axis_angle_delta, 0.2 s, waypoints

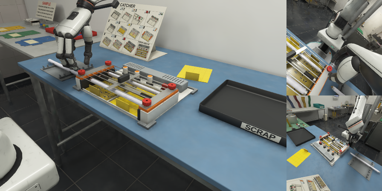R 457 165 108, -1 0 -100, -99 -14 1, 43, tips 21 34 177, 34 99 178, 9 99 178, -14 57 94, -31 56 85. Base. Camera 69 -472 380, 67 55 -50, 64 -77 1

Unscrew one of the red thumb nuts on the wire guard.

position: -0.1 -0.2 -0.7; gripper: 4.4; thumb: 0.0 0.0 0.0; index: 0.0 0.0 0.0; middle: 0.0 0.0 0.0; ring: 0.0 0.0 0.0; little: 0.0 0.0 0.0
base: 0.0 0.0 0.0
